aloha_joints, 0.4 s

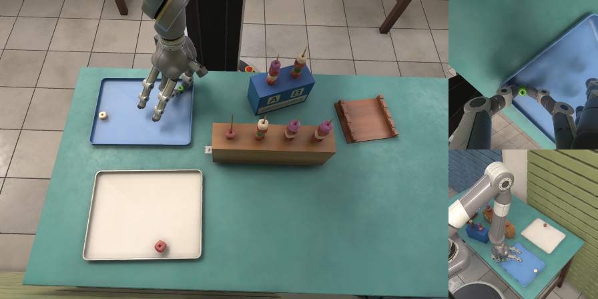R joints 6 54 4 139 21 -19 16, 357 -18 828, 5 -3 -100, 85 -52 6, 15, tips 0 -21 175, 30 120 161, 0 17 177, -30 119 161. Torso joints 915. Base. Camera 797 184 1512, -36 -5 -93, -17 98 1
[0.113, 0.945, 0.069, 2.430, 0.370, -0.339, 0.287, 0.10, 0.000, -0.021, 0.175, 0.030, 0.120, 0.161, 0.000, 0.017, 0.177, -0.030, 0.119, 0.161, 0.915, 0.000, 0.000, 0.000]

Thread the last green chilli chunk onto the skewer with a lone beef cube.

[0.018, 0.749, 0.029, 2.480, 0.380, -0.167, 0.241, 0.00, 0.000, -0.014, 0.172, 0.030, 0.107, 0.169, 0.000, 0.007, 0.173, -0.030, 0.106, 0.170, 0.915, 0.000, 0.000, 0.000]
